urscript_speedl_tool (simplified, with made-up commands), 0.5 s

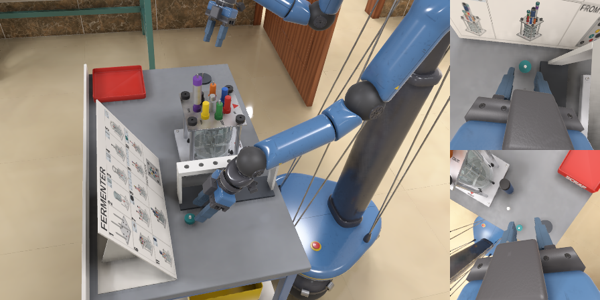R 8 731 1235, -25 90 -34, -81 0 59, 40. L -6 902 643, -54 84 -7, -13 0 99, 44. Base. Camera 959, 5 72 70, 100 -7 0

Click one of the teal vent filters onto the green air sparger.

right: speedl(in_tool([0.000, 0.000, 0.000, 0.00, 0.00, 0.00]), a=5)
right: rq_move(146)
left: speedl(in_tool([0.002, 0.000, 0.079, -0.01, -0.02, 0.00]), a=5)
left: rq_move(136)
set_base([0.000, 0.000, 0.000])
